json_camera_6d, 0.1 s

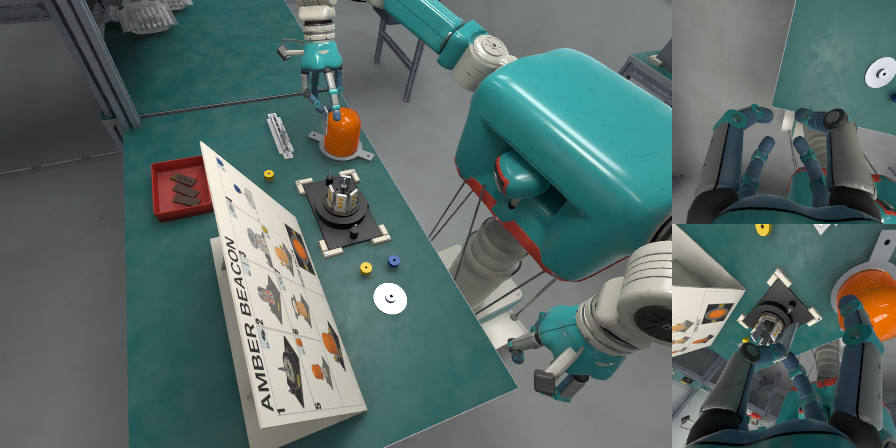R -24 -248 738, 6 84 54, 94 -23 26, 0, tips 0 -7 122, 76 0 121, 0 6 122, -76 0 122. L 274 185 468, -6 59 80, -98 -18 6, 36, tips 0 25 123, 25 0 123, 0 -25 123, -25 0 123. Camera 1398, 7 -59 -81
{"right": {"position": [-0.024, -0.248, 0.738], "rotation": [-0.341, -0.490, 0.803, 0.938, -0.230, 0.258], "gripper": 0.000, "thumb": [0.000, -0.007, 0.122], "index": [0.076, 0.000, 0.121], "middle": [0.000, 0.006, 0.122], "ring": [-0.076, 0.000, 0.122]}, "left": {"position": [0.274, 0.185, 0.468], "rotation": [-0.179, 0.787, -0.591, -0.982, -0.182, 0.055], "gripper": 0.036, "thumb": [0.000, 0.025, 0.123], "index": [0.025, 0.000, 0.123], "middle": [0.000, -0.025, 0.123], "ring": [-0.025, 0.000, 0.123]}}

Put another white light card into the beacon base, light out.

{"right": {"position": [0.012, -0.205, 0.710], "rotation": [-0.340, -0.486, 0.805, 0.938, -0.231, 0.257], "gripper": 0.000, "thumb": [0.000, 0.002, 0.116], "index": [0.076, 0.000, 0.122], "middle": [0.000, -0.008, 0.113], "ring": [-0.076, 0.000, 0.122]}, "left": {"position": [0.274, 0.185, 0.468], "rotation": [-0.179, 0.787, -0.591, -0.982, -0.182, 0.055], "gripper": 0.036, "thumb": [0.000, 0.025, 0.123], "index": [0.025, 0.000, 0.123], "middle": [0.000, -0.025, 0.123], "ring": [-0.025, 0.000, 0.123]}}
